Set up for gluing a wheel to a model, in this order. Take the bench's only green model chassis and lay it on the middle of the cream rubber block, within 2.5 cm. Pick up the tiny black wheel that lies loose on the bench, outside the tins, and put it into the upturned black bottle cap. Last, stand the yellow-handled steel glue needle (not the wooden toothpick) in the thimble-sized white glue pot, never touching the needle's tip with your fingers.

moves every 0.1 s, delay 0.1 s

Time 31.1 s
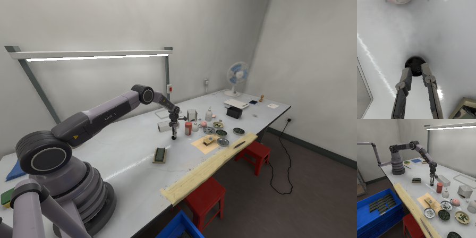C530 R494639431501600501553500415017

R540487485505501492500
R547495481506502490500
R550500480507502489500
R551500480507501489500
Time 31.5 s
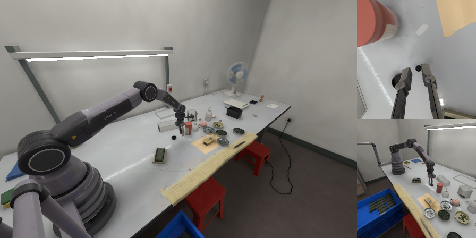C530 R510634424512599507551500414017

R551501480506501489500
R551500481506501489500
R551500481506501489500
R551501480506500489500
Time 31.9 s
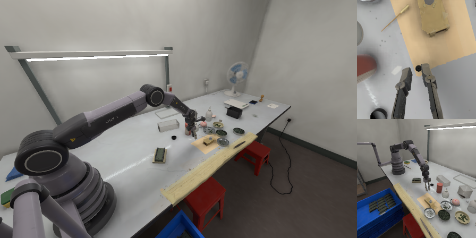C530 R531634416527595516550500413017

R550504481506500489500
R550507482506500490500
R546511483505500492500
R540514484504500493500
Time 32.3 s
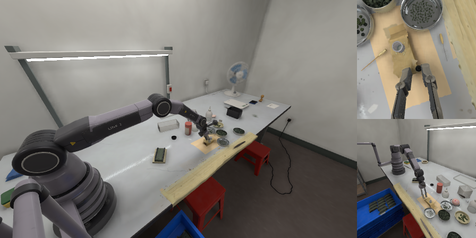C530 R553635408541588524550500413017

R531513488503501495500
R522510492502501497500
R511506497501500498500
hold
